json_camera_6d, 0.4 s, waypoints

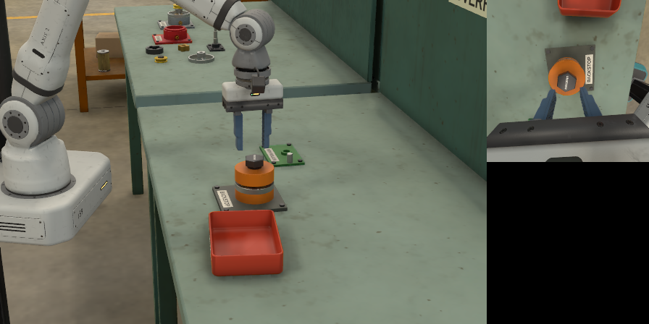R 18 -39 1596, 1 93 37, -98 8 -19, 42. Camera 680, 0 -93 -37
{"arm": {"position": [0.018, -0.039, 1.596], "rotation": [0.203, 0.365, -0.909, -0.979, 0.081, -0.186], "gripper": 0.042}}

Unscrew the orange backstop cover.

{"arm": {"position": [0.021, -0.029, 1.585], "rotation": [-0.020, 0.366, -0.930, -1.000, -0.002, 0.021], "gripper": 0.051}}
